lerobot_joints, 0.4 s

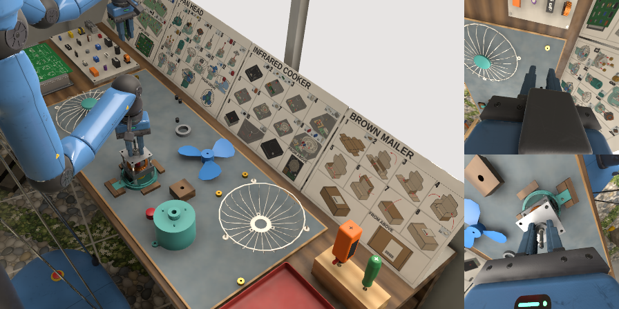R joints -28 -2 101 0 -98 -39, 381 -52 130, 0 1 -100, -92 38 0, 21. L joints 19 38 58 0 -95 71, 620 400 211, 0 1 -100, 100 0 0, 24. Torso joints 822. Base. Camera -72 -1022 1131, 46 55 -70, 78 -62 3
{"right_j1.pos": -28.3, "right_j2.pos": -2.3, "right_j3.pos": 100.9, "right_j4.pos": 0.3, "right_j5.pos": -98.4, "right_j6.pos": -39.1, "right_grip.pos": 23, "left_j1.pos": 18.7, "left_j2.pos": 37.5, "left_j3.pos": 57.9, "left_j4.pos": -0.4, "left_j5.pos": -95.4, "left_j6.pos": 71.4, "left_grip.pos": 26, "t1.pos": 822.1, "forward.pos": 0.0, "left.pos": 0.0, "turn_left.pos": 0.0}

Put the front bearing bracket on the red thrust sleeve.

{"right_j1.pos": -28.3, "right_j2.pos": -2.3, "right_j3.pos": 99.0, "right_j4.pos": 0.3, "right_j5.pos": -96.6, "right_j6.pos": -39.1, "right_grip.pos": 0, "left_j1.pos": 18.7, "left_j2.pos": 37.5, "left_j3.pos": 58.0, "left_j4.pos": -0.4, "left_j5.pos": -95.4, "left_j6.pos": 71.4, "left_grip.pos": 26, "t1.pos": 822.2, "forward.pos": -0.2, "left.pos": 0.0, "turn_left.pos": 0.0}
